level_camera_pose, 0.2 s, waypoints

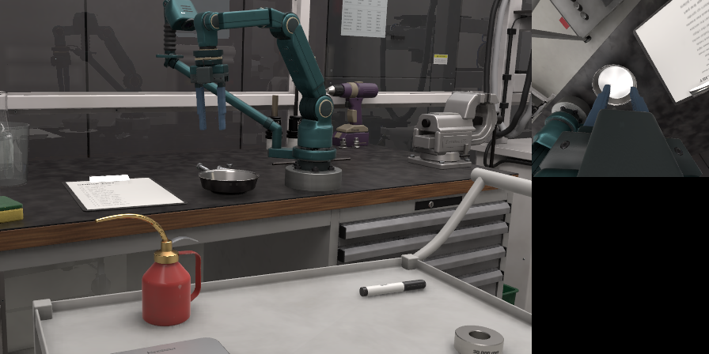R -119 161 1463, 7 100 2, -96 7 27, 36. Camera 1244, 1 19 98, 100 -3 0
R470540616507600502404507527036

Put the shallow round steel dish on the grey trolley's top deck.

R464545624521598504408518536036
